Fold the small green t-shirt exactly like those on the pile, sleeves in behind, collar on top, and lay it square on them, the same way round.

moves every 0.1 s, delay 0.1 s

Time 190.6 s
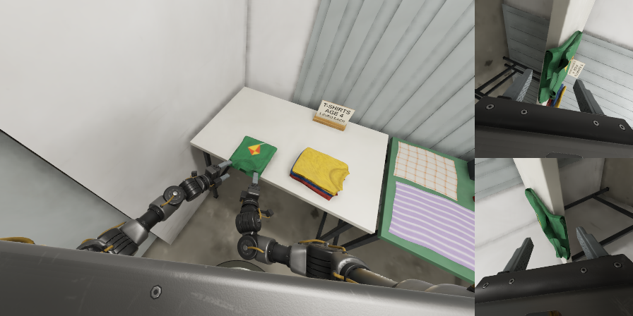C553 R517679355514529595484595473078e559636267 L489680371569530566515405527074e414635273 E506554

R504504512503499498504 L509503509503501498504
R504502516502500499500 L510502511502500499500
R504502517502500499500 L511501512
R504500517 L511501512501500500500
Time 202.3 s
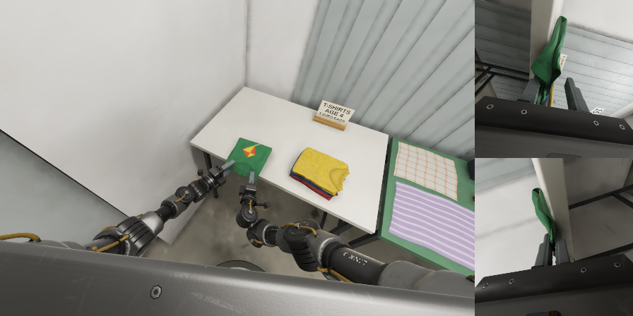C553 R515682366514513598493599488007e546628279 L494679377572504569502400503041e424634281 E506554

R500499496 L503500504
R499499495 L502500502
R499499493e503499502 L501500500
R499499493 L501500500
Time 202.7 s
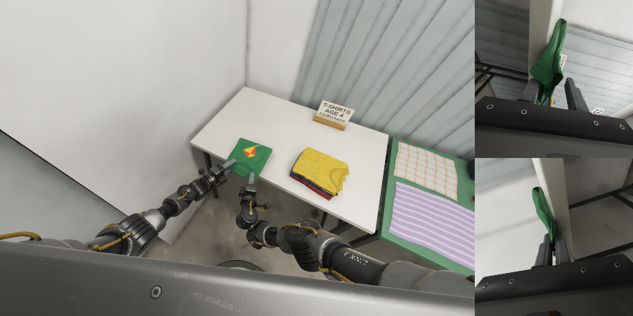C553 R515682365514513598493599488007e546628279 L495679379572504569502400503041e426634283 E506554

R498499493 L501500499
R498499493 L502499499
R498499493
R499499494
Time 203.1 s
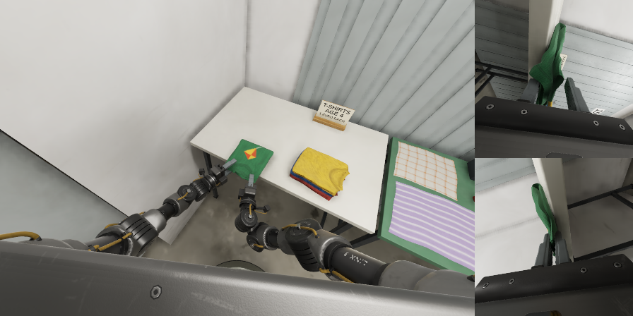C553 R515682362514513598493599488007e547628279 L495679378572504569502400503041e426634283 E506554

R498500495
R498499496
hold
hold
